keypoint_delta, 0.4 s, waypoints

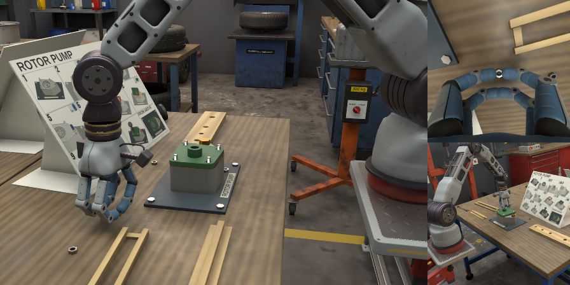R -185 390 685, -1 100 0, -36 -1 -93, 7, tips 18 -11 130, 18 13 130, -18 5 129, -18 -6 129. Base. Camera 405, 0 34 94, 100 -1 0

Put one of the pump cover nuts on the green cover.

R568429632487499496510499507t500512492i500480487m500482488r500517488 B500500500
